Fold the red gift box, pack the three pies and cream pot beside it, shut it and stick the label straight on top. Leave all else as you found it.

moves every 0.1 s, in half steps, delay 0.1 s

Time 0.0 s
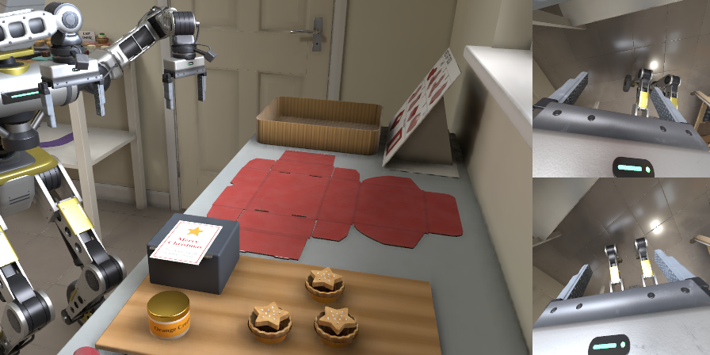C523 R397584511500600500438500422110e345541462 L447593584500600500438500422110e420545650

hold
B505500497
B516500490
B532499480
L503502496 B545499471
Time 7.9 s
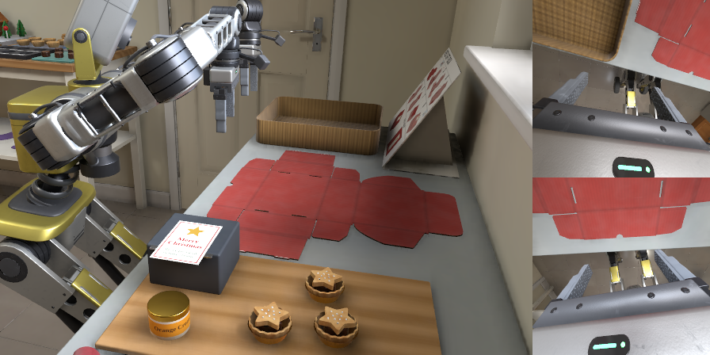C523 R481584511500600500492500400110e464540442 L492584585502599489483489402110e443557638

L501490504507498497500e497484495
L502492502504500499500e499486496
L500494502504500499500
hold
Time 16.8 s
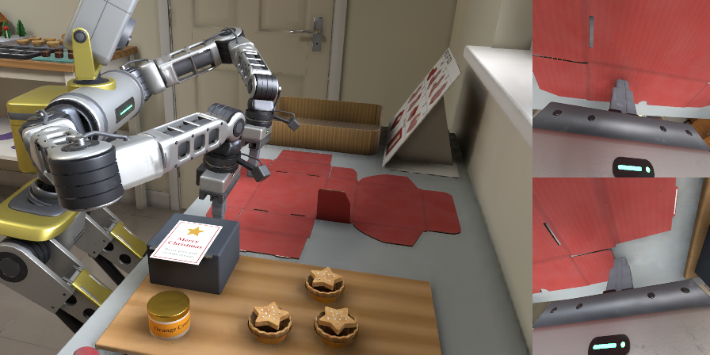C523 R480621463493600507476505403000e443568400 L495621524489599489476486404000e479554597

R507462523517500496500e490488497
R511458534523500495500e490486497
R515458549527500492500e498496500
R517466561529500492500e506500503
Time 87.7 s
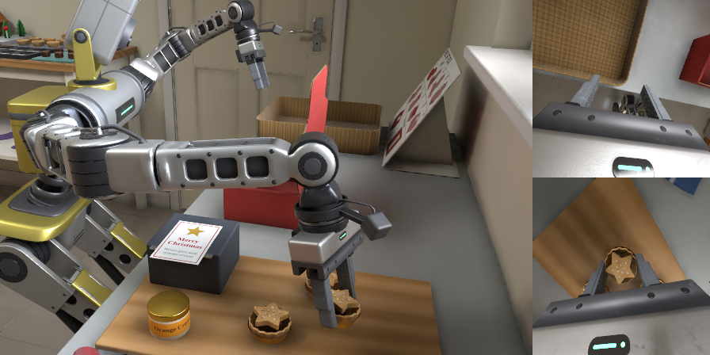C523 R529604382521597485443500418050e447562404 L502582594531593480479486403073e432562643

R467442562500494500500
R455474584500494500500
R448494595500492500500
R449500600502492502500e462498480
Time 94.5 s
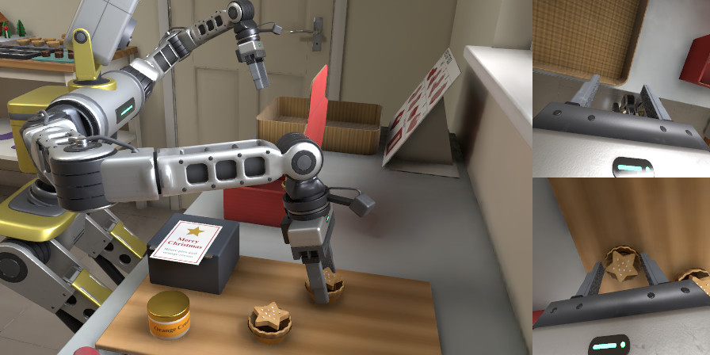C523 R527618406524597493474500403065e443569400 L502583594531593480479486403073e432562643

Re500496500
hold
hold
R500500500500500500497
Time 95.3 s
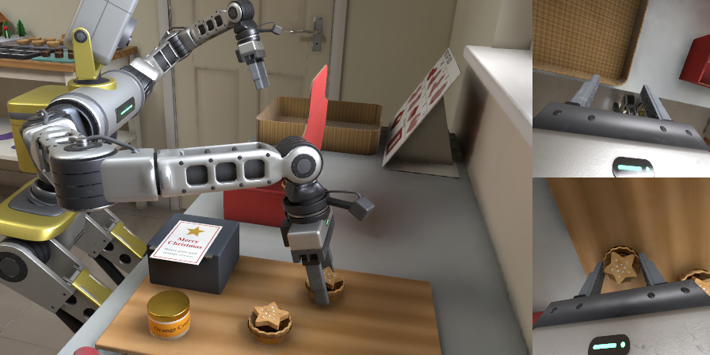C523 R527618406525597493474500403059e443569400 L502583594531593480479486403073e432562644

hold
R500500500500500500497
hold
hold
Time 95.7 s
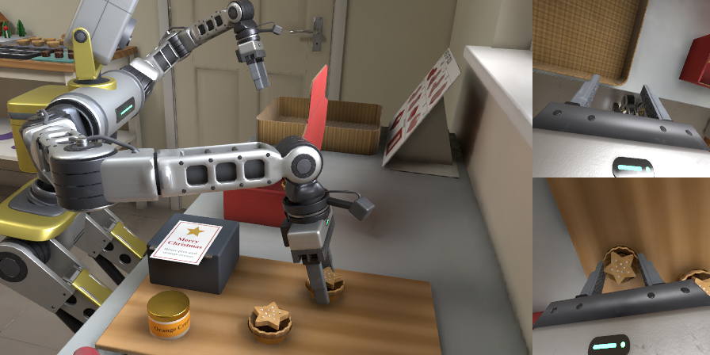C523 R527618406525597493474500403054e443569400 L502583594531593480479486403073e432562644

R500500500500500500497
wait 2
R500500500500500500497
hold
R500494500
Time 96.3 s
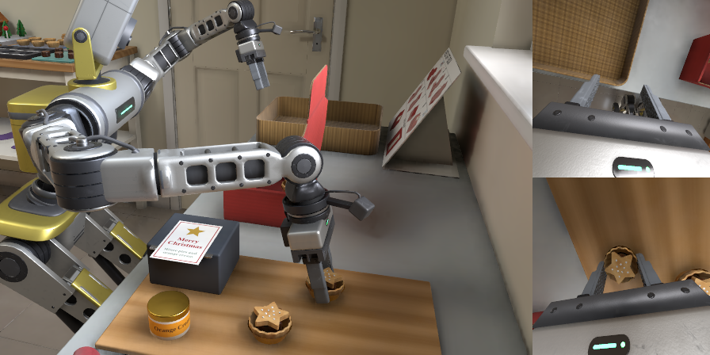C523 R527618406525597493474500403051e443569400 L502582594531593480479486403073e432562644

R500480500
R502446500
R500414502
R492400511500500500497
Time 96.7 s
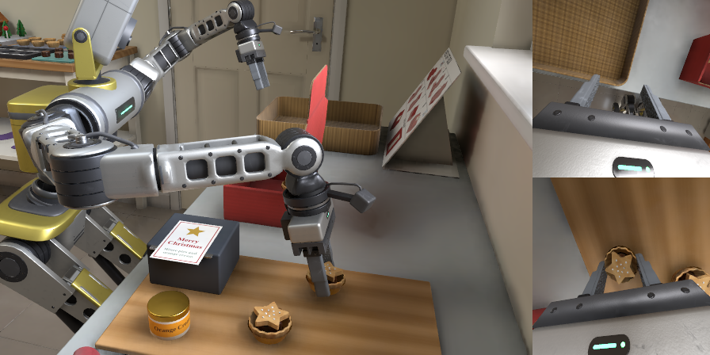C523 R528611406525597493474500403050e443565401 L502583594531593480479486403073e432562644

R480408523500500502496
R461438547500500500509
R442470568500500500497e466484485
R432490575
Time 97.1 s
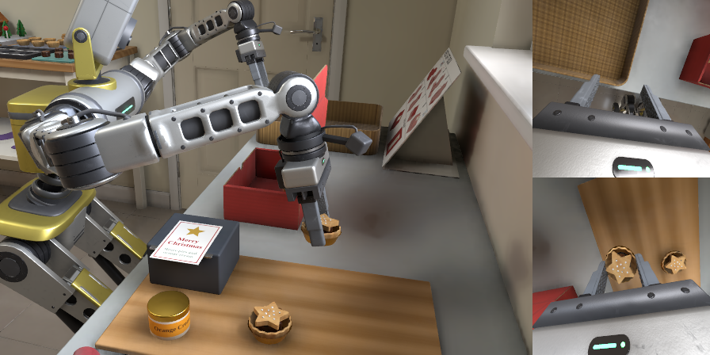C523 R521594413525597493474500403049e439560400 L502583594531593480479486403073e432562644

R432498579
R434502581
R436502582
R453500588
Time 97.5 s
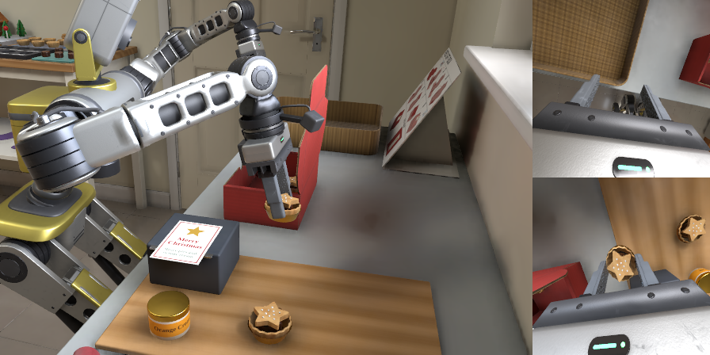C523 R507593430525597493474499403047e434560397 L502582594531593480479486403073e432562643

R474502597
R503502602e549472536
R524502600e563468550
R536500596e568470560
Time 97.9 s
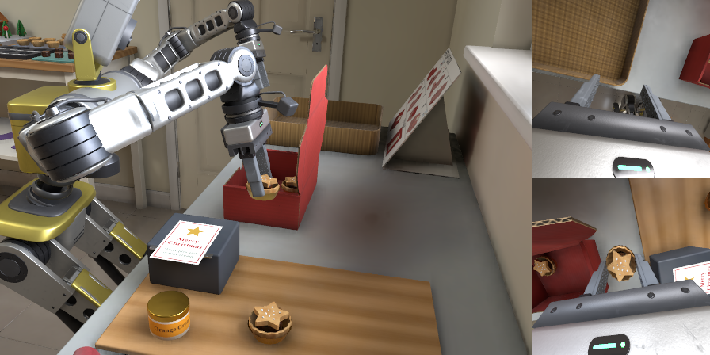C523 R504593450524597493474499403047e444554405 L502582594531593480479486403073e432562644

R540502597
R541508595
R537518590
R529548567
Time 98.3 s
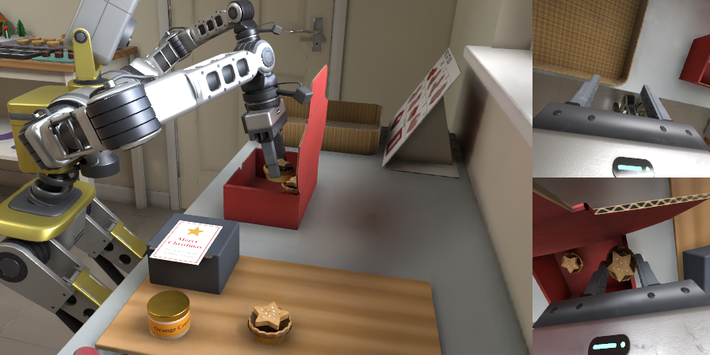C523 R512595471524597493474499403047e458551419 L502583594531593480479486403073e432562643

R517578539
R508596515
R501594506e510532497
R500572500
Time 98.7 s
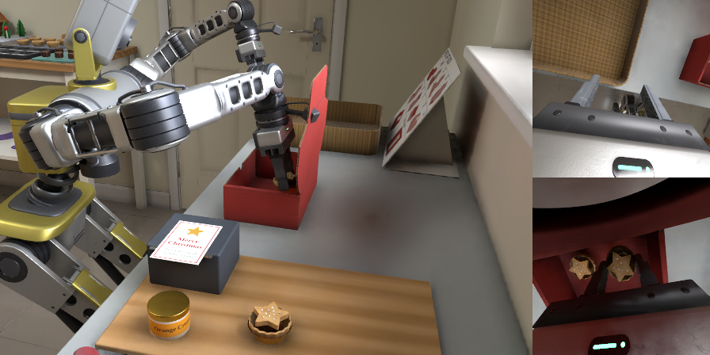C523 R515611479524597493474499403047e463558422 L502582594531593480479486403073e432562643

R498546500
R498520500
R498508500
hold
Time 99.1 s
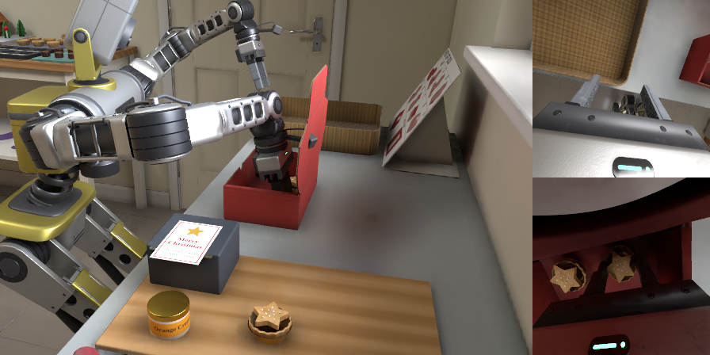C523 R515619479525597493474500403047e463560422 L502582594531593480479486403073e432562643

hold
R500502500500500502526
R500500500
R500494498500500500500
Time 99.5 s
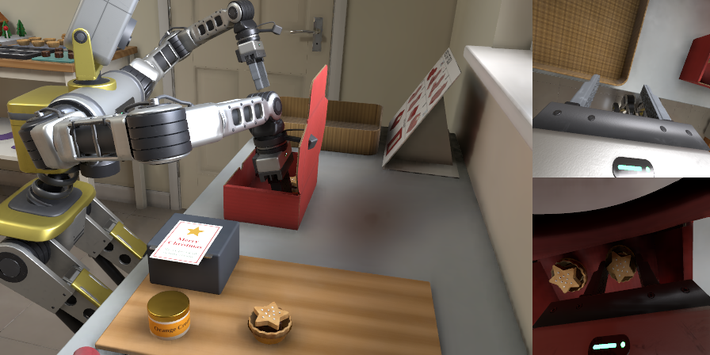C523 R515620479524597493474500403072e463560422 L502583594531593480479486403073e432562644

R500482500
R500448500
R500412498
R496396489
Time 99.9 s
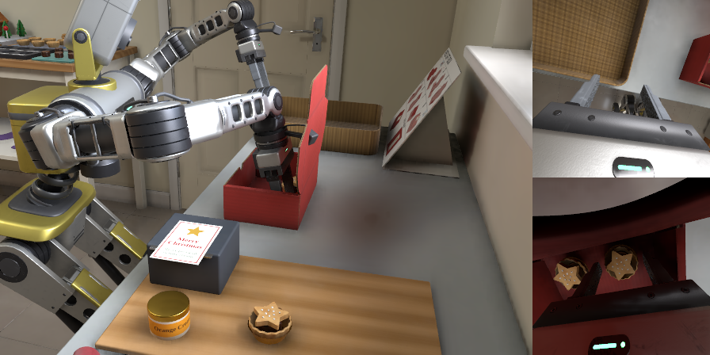C523 R515612479524597493474500403073e462556422 L502583594531593480479486403073e432562643

R491402478
R479432448500504500500
R467464420500506500500
R460486403500506500500e437506432
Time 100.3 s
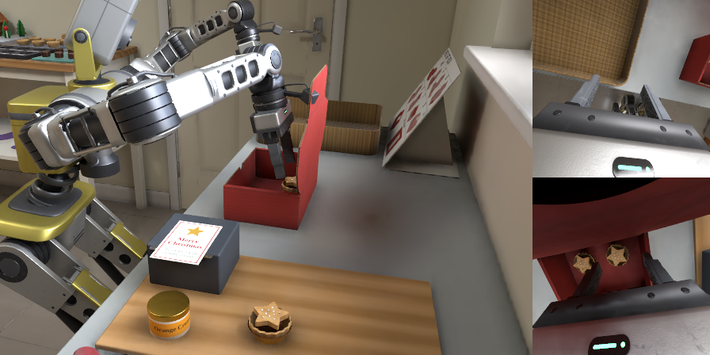C523 R512595471524597493472500404073e454552415 L502583594531593480479486403073e432562644

R458496401e431510433
R458500401500504502500
R462500399500506502500
R471500397498506500500
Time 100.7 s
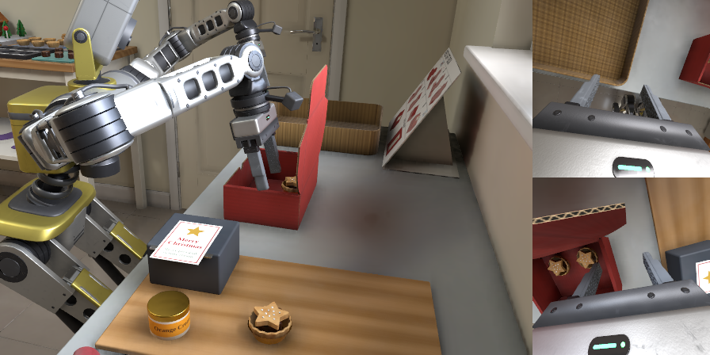C523 R503594449524597493469500405073e439556401 L502582594531593480479486403073e432562644

R483500396498506500500
R495500394500506502500
R507500394500506502500
R511500395500506500500
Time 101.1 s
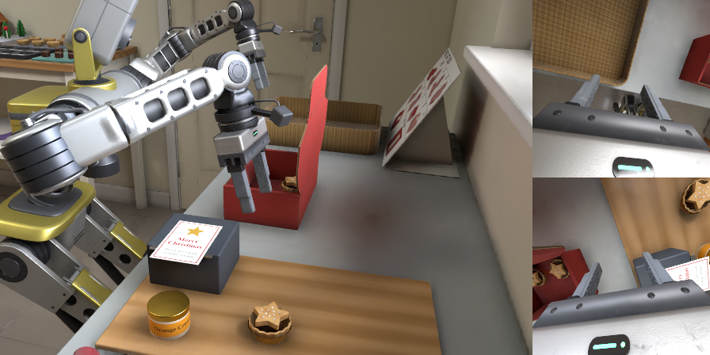C523 R500593427523597491465500406073e429562394 L502583594531593480479486403073e432562644

R513500395498506500500
R514500393498506500500e481504493
R516502393498506500500
R513504395500506500500
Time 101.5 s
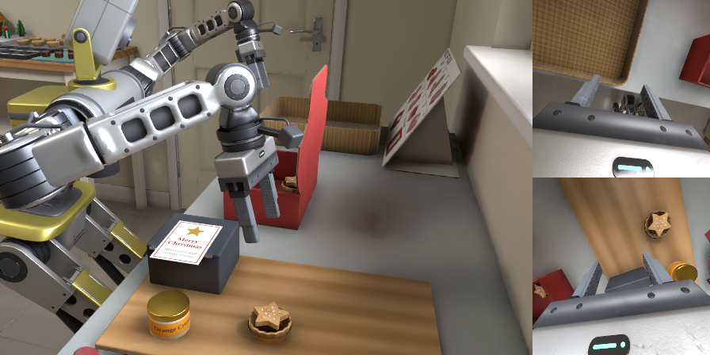C523 R503593404523597490461500408073e425564393 L502583594531593480479486403073e432562644

R512514401500506500500
R509544423
R507570451498502500500
R503552476
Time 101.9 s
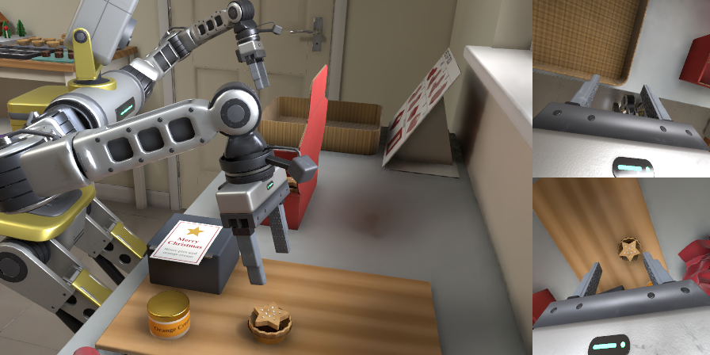C523 R506600385522597490458500409073e424567392 L502583594531593480479486403073e432562644

R501518492
hold
hold
R502526502500500500492
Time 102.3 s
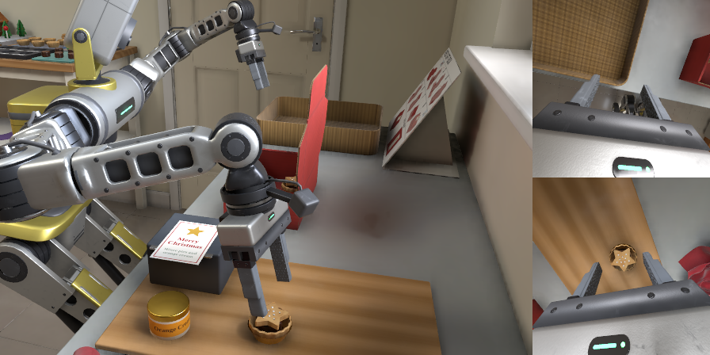C523 R506605383522597489458499409073e423568392 L502582594531593480479486403073e432562644

R500550500
R498558500
R498548500
R500534500
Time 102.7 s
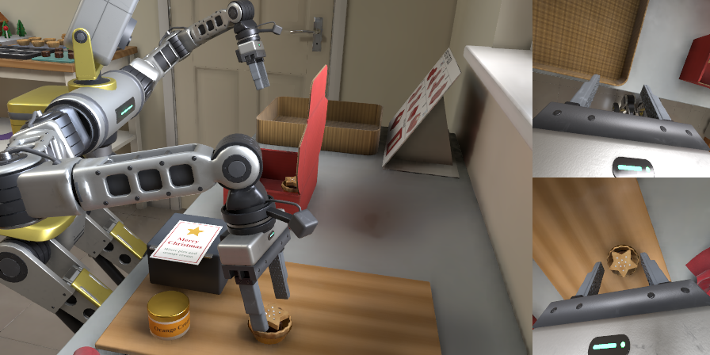C523 R506614383522597489458499409065e422571391 L502582594531593480479486403073e432562644

R500522500
R500510500
hold
hold
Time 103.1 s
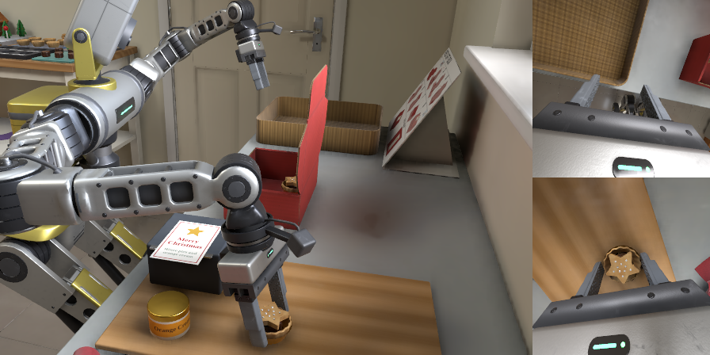C523 R506618383522597489458499409065e422572391 L502582594531593480479486403073e432562644

R500500500500500500497
hold
R500500500500500500497
hold
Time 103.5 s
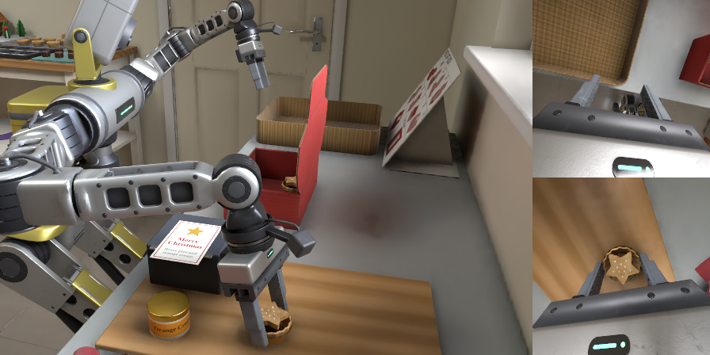C523 R506618383522597489458499409059e422572391 L502583594531593480479486403073e432562644

R500500500500500500497
hold
hold
R500500500500500500497
hold
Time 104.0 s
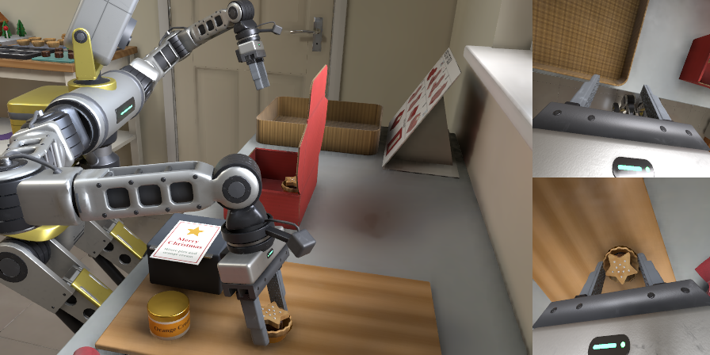C523 R506618383522597489458499409055e422572391 L502583594531593480479486403073e432562644

hold
R500500500500500500497
hold
R500494500
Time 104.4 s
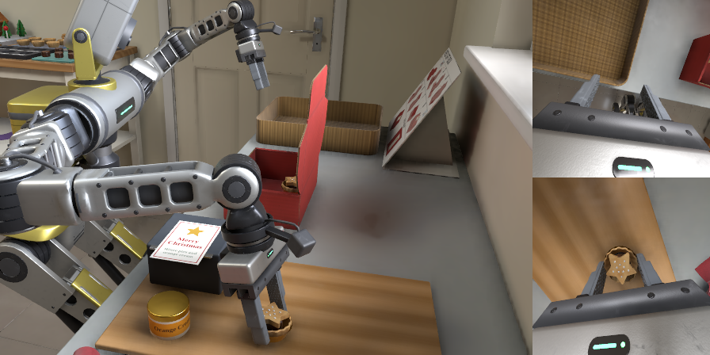C523 R506618383522597489458499409052e422572391 L502583594531593480479486403073e432562644

R500480500
R502444500
R502412502500500500497e513474506
R500400516500500500496e515466508
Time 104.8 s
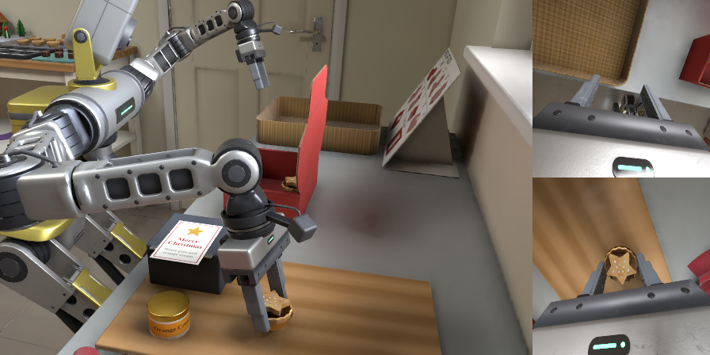C523 R506607383522597489458499409051e423569391 L502582594531593480479486403073e432562644

R495408536500500500509e513470508
R492440566500498500497e505478507
R489472589500496500500
R487492603500496500500
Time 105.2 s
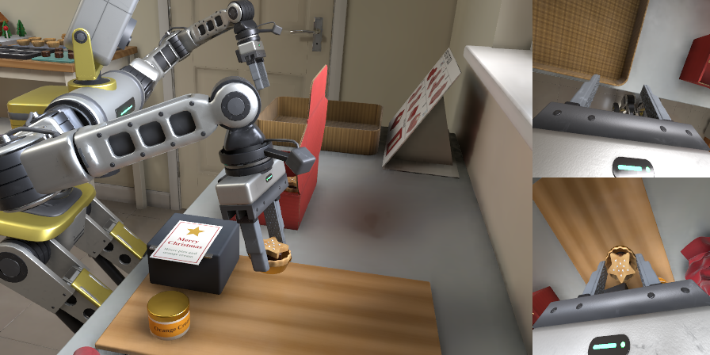C523 R504594396523597489459500409049e424564393 L502583594531593480479486403073e432562643

R486498607500496500496
R486500607500496500509
R487500605502494500497
R487502605
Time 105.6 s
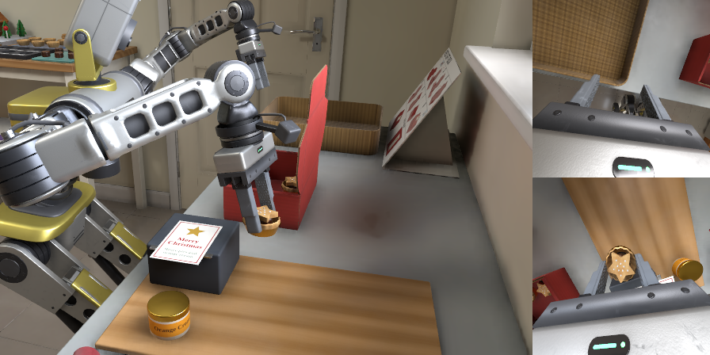C523 R501593419524597490462499407048e427563394 L502582594531593480479486403073e432562643

R489502605502496500500e532478517
R493500606500496500496e539470524
R497498607500494500509
R502500607500494500509
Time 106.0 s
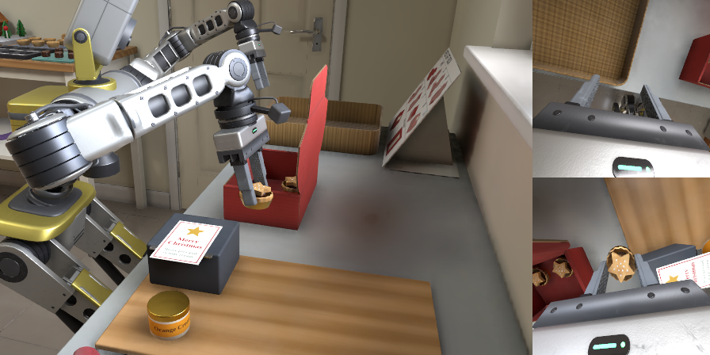C523 R499593442524597490465499406046e436557399 L502583594531593480479486403073e432562643

R509500606502496500500
R511500607502496500500
R511500607502496500500e560470559
R511500607500496500500e557470565
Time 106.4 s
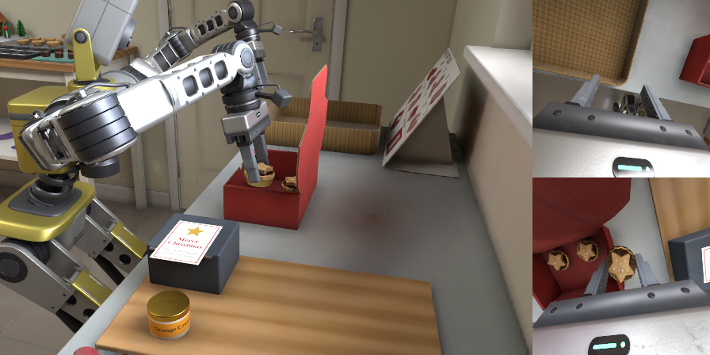C523 R501594465524597492468499405046e449551410 L502582594531593480479487403073e432562643

R511500605500496500500e554474571
R511500607500494500500e552480574
R511500605502494500500e549482580
R511506605
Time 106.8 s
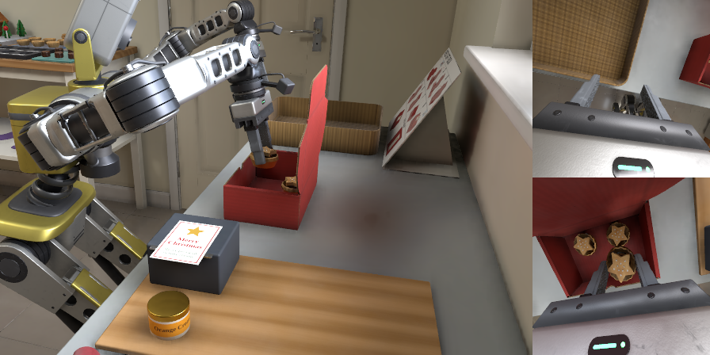C523 R504594488524597492472499404046e460546427 L502582594531593480479486403073e432562643

R510516600500496498500
R507546576500496498500
R505576547
R503596521
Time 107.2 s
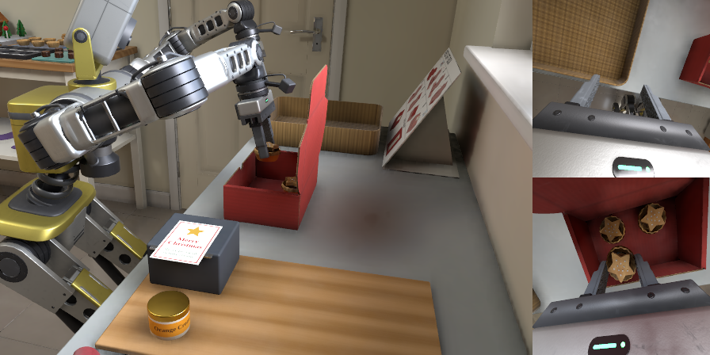C523 R505603504524597493473499404046e468549440 L502583594531593480479486403073e432562644

R501596508
R500574500
R498546498
R498522500500498500500
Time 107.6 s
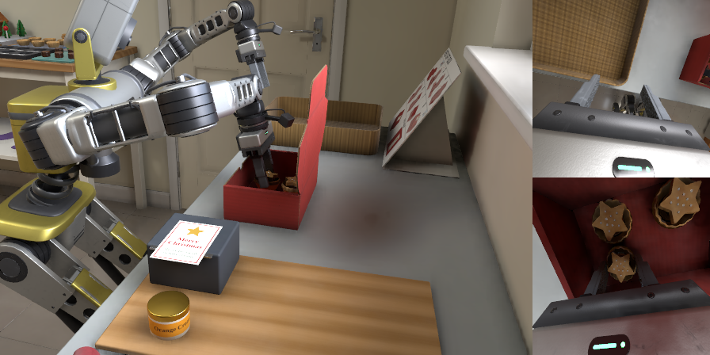C523 R505619505525597493474500404046e471556440 L502583594531593480479486403073e432562644

hold
hold
hold
R500502498500500502527
R500500498
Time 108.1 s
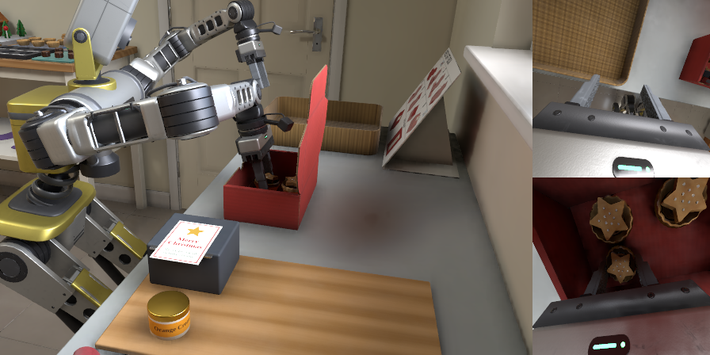C523 R505620505525597493474500403046e471557440 L502583594531593480479486403073e432562644

R500496498
R500482500e495484503
R500448500
R500416498
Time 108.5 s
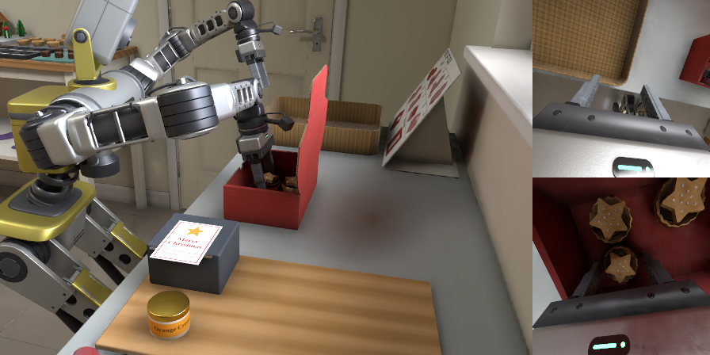C523 R505617505524597493474499403073e470554441 L502583594531593480479486403073e432562644

R499400492500502500500
R499406480500506500500
R495430451500512500500
R491458422502518502500
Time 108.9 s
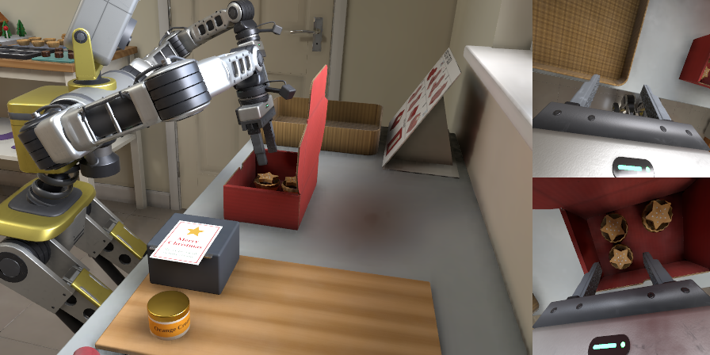C523 R505597502524597493471500404073e466546437 L502583594531593480479486403073e432562644

R490482404502522502500
R491496398500524502500e458504427
R489500397500524502500e454506429
R489500397502524502500e454514431
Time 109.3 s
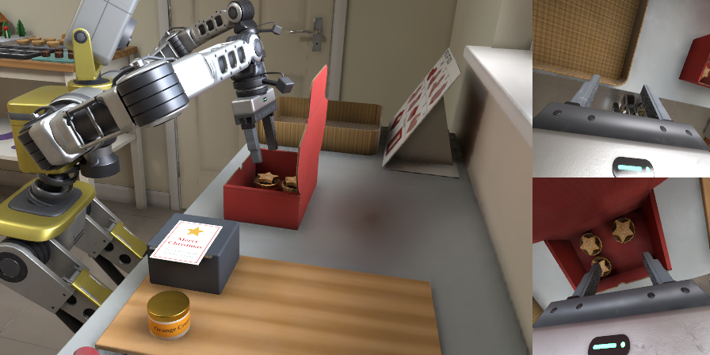C523 R503594481521597490456500410073e457547421 L502583594531593480479486403073e432562643

R489500397502526502500e453516436
R489502397500526502500e450516442
R489500397500524502500
R489500397500524502500
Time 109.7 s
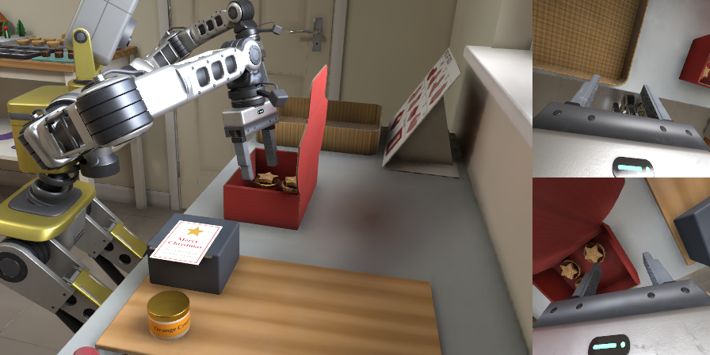C523 R500594459518598487440501420073e446551408 L502583594531593480479486403073e432562644

R489500397500524502500
R491500398500524502500
R495500398500524502500
R497498398500524502500
